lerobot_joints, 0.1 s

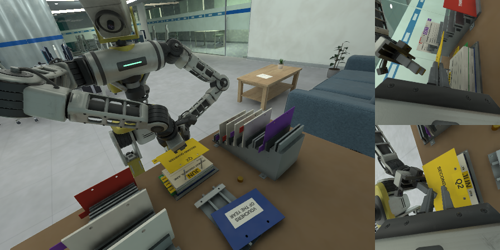R joints 99 22 -119 99 -52 48 -25, 359 15 149, -30 42 -86, 93 -9 -37, 19. L joints 32 45 -103 115 -87 -49 -149, 319 10 101, 70 -72 1, 1 0 -100, 1. Torso joints 464. Base. Camera 795 -216 544, -71 45 -54, 59 80 -11
{"right_j1.pos": 99.4, "right_j2.pos": 21.7, "right_j3.pos": -119.2, "right_j4.pos": 99.2, "right_j5.pos": -51.8, "right_j6.pos": 47.8, "right_j7.pos": -25.0, "right_grip.pos": 17, "left_j1.pos": 32.5, "left_j2.pos": 45.0, "left_j3.pos": -103.2, "left_j4.pos": 115.5, "left_j5.pos": -87.0, "left_j6.pos": -48.8, "left_j7.pos": -149.5, "left_grip.pos": 1, "t1.pos": 464.2, "forward.pos": 0.0, "left.pos": 0.0, "turn_left.pos": 0.0}

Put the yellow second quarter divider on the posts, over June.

{"right_j1.pos": 99.4, "right_j2.pos": 21.7, "right_j3.pos": -119.2, "right_j4.pos": 99.2, "right_j5.pos": -51.8, "right_j6.pos": 47.8, "right_j7.pos": -25.0, "right_grip.pos": 17, "left_j1.pos": 33.5, "left_j2.pos": 44.4, "left_j3.pos": -102.5, "left_j4.pos": 113.2, "left_j5.pos": -87.3, "left_j6.pos": -47.7, "left_j7.pos": -147.0, "left_grip.pos": 0, "t1.pos": 464.2, "forward.pos": 0.0, "left.pos": 0.0, "turn_left.pos": 0.0}
